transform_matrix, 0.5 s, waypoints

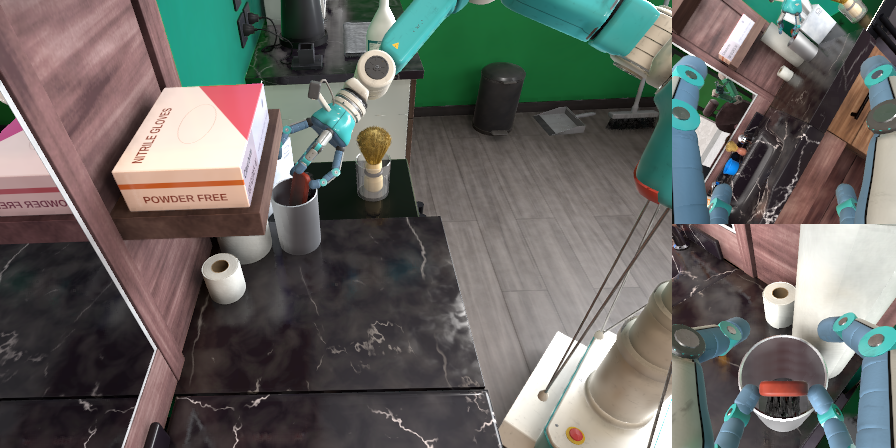R 528 -640 161, 87 -9 -49, -41 -67 -61, 63, tips 0 -40 123, 40 0 123, 0 36 123, -36 0 123. L 382 79 231, 27 -96 -12, -96 -25 -13, 126, tips 0 73 123, 73 0 123, 0 -73 123, -73 0 123. Camera 940 -159 605, -53 -51 -68, -66 75 -5
right matrix: 0.275 -0.412 0.869 0.528 -0.734 -0.673 -0.086 -0.640 0.620 -0.614 -0.488 0.161; gripper: 0.063; thumb: 0.000 -0.040 0.123; index: 0.040 0.000 0.123; middle: 0.000 0.036 0.123; ring: -0.036 0.000 0.123
left matrix: -0.092 -0.959 0.269 0.382 -0.152 -0.254 -0.955 0.079 0.984 -0.129 -0.122 0.231; gripper: 0.126; thumb: 0.000 0.073 0.123; index: 0.073 0.000 0.123; middle: 0.000 -0.073 0.123; ring: -0.073 0.000 0.123

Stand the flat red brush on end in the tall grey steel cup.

right matrix: 0.273 -0.411 0.870 0.527 -0.734 -0.673 -0.087 -0.640 0.621 -0.615 -0.486 0.163; gripper: 0.067; middle: 0.000 0.039 0.123; ring: -0.040 0.000 0.123
left matrix: -0.093 -0.959 0.269 0.382 -0.151 -0.254 -0.955 0.079 0.984 -0.129 -0.122 0.231
